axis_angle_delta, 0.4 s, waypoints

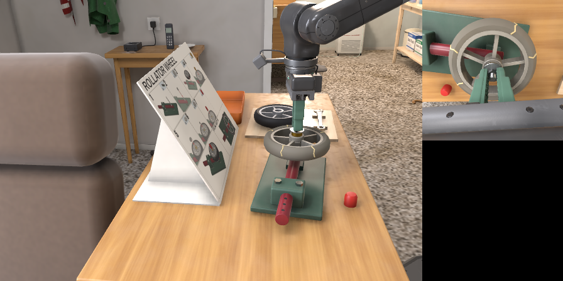R 649 0 125, -1 0 -100, -21 -98 0, 12. Camera 952 790 457, -12 -91 -41, -99 15 -4

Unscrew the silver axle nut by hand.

position: 0.1 0.0 0.0; rotation: 0.00 -0.01 1.00 48.8; gripper: 0.0
